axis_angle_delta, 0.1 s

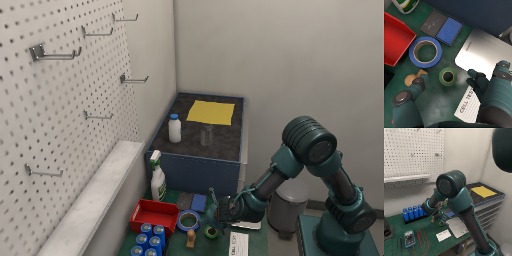R 520 34 855, 26 -48 -84, -85 -52 4, 83, tips 0 -52 144, 35 98 133, 12 49 147, -12 49 147, -35 98 133. Camera 465 756 1779, 16 -82 -55, -98 -19 0

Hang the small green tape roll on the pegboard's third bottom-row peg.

position: 0.2 0.3 -1.3; rotation: -0.92 -0.21 -0.34 2.7; thumb: 0.0 0.0 0.0; index: 0.0 0.4 -0.4; middle: 0.0 -0.1 0.0; ring: 0.0 -0.1 0.0; little: 0.0 0.4 -0.4
